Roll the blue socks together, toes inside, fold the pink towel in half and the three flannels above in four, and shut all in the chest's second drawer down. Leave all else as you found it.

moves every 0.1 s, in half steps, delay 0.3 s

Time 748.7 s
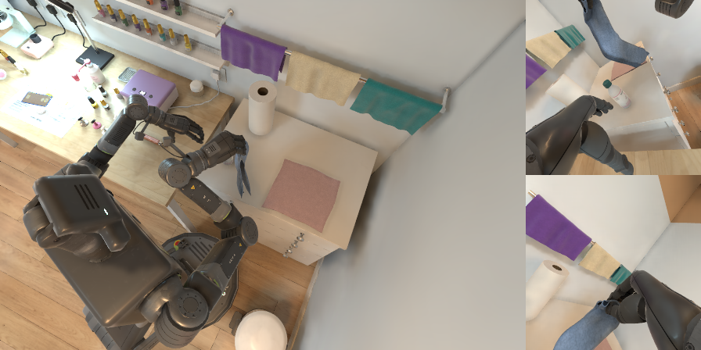C565 R488684362553575540560434545000t514541625i520554626m503553625r488547622l472549609e492722301 L435737395518598499402518505096t515512623i521394624m504394625r487393622l472396602e352734361

R497500495501496498500
R492502491501494498500
R486506486500490500500e509504492
R483508483500486500500e513504490
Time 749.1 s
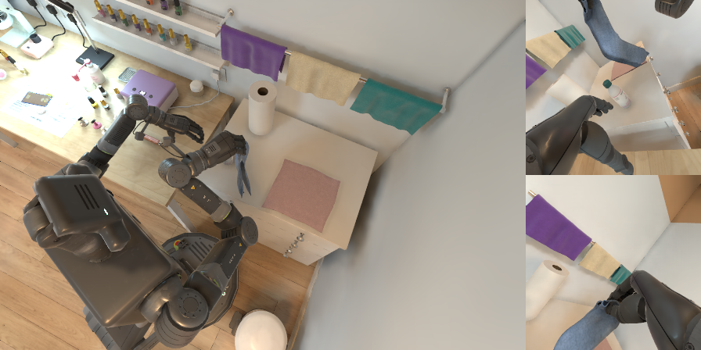C565 R488684362553575540560434545000t514541625i520554626m503553625r488547622l472549609e492722301 L435737395518598499402518505096t515512623i521394624m504394625r487393622l472396602e352734361

R481512482500482500500e524502486
R483516483500480500500e531502481
R486518486500480500500e539498477
R489520488500478500500e541498474
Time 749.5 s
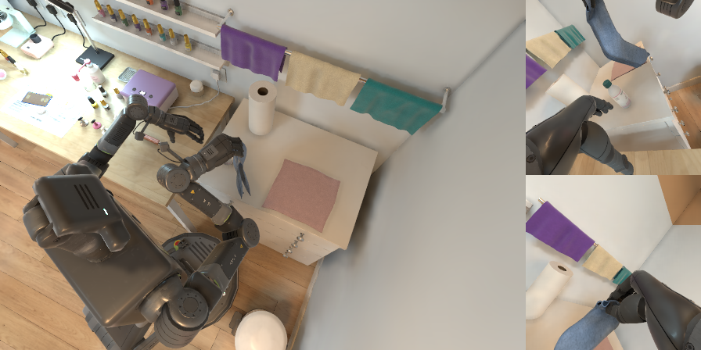C565 R486685361551574544556433548000t515541625i520554626m503553625r488547622l472549609e494723299 L435737395518598499402518505096t515512623i521394624m504394625r487393622l472396602e352734361

R490522490500478500500e536506468
R495522491500478500500
R498524493500478500500
R501526496500478500500
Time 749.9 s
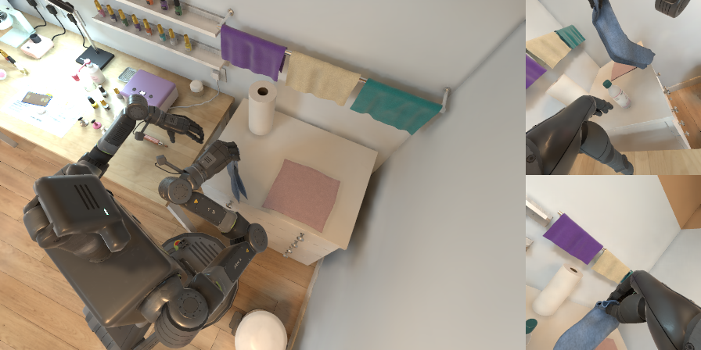C565 R482689358544574550549433556000t515541625i520554626m503553625r488547622l472549609e501723295 L435737395518598499402518505096t515512623i521394624m504394625r487393622l472396602e352735361

R503526497499480502500
R506528499497486503500
R514530509495494503500
R522534520492502504500
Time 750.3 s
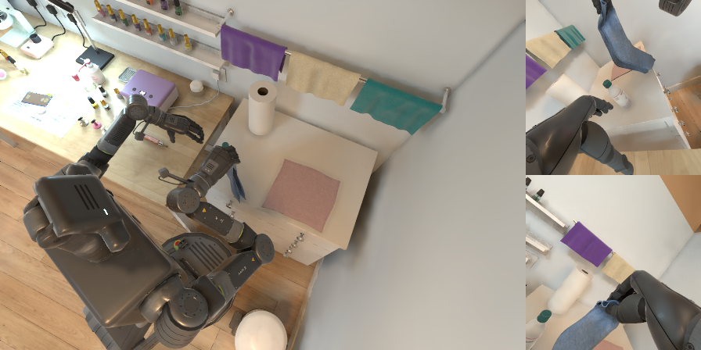C565 R481694357537574556540433562000t515541625i520554626m503553625r488547622l472549609e506726286 L435737395518598499402518505096t515512623i521394624m504394625r487393622l472396602e352734361

R530534530489508507500
R533536532489508507500
R534536530489508507500e503500497
R533538526491508508500e505500497
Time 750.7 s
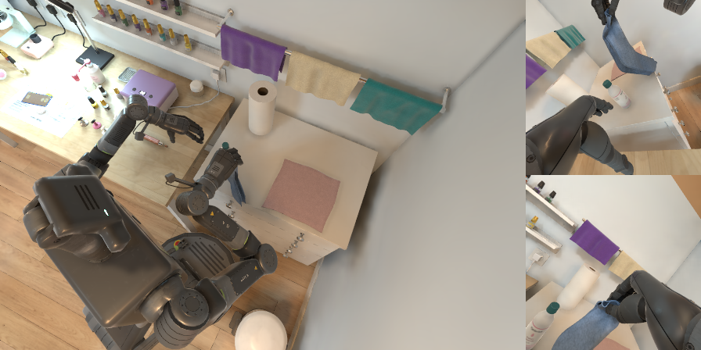C565 R483700359532577556538436567000t515541625i520554626m503553625r488547622l472549609e508729280 L435737395518598499402518505096t515512623i521394624m504394625r487393622l472396602e352734361

R531536525491508508500e501500498
R531536525491506508500
R528534525489506507500
R528536525489506507500
